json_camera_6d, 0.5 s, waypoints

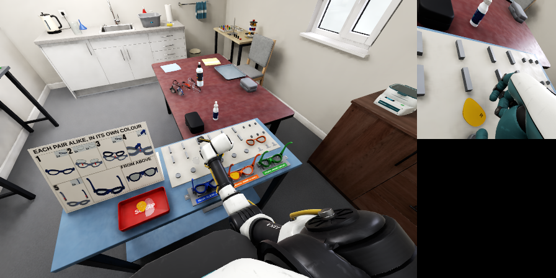R 72 75 865, 0 68 73, 29 -70 65, 29, tips 16 16 107, 16 78 108, 6 43 74, -10 40 66, -21 39 60. Base. Head -23 47. Camera 714, 0 -68 -73
{"arm": {"position": [0.072, 0.075, 0.865], "rotation": [-0.956, -0.217, 0.197, 0.293, -0.701, 0.650], "gripper": 0.029, "thumb": [0.016, 0.016, 0.107], "index": [0.016, 0.078, 0.108], "middle": [0.006, 0.043, 0.074], "ring": [-0.010, 0.040, 0.066], "little": [-0.021, 0.039, 0.060]}, "base": [0.000, 0.000, 0.000], "head": [-0.400, 0.822]}

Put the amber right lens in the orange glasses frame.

{"arm": {"position": [0.065, 0.074, 0.872], "rotation": [-0.890, -0.330, 0.313, 0.455, -0.653, 0.605], "gripper": 0.029, "thumb": [0.016, 0.016, 0.107], "index": [0.016, 0.077, 0.108], "middle": [0.006, 0.043, 0.075], "ring": [-0.010, 0.040, 0.066], "little": [-0.021, 0.039, 0.060]}, "base": [0.000, 0.000, 0.000], "head": [-0.400, 0.822]}
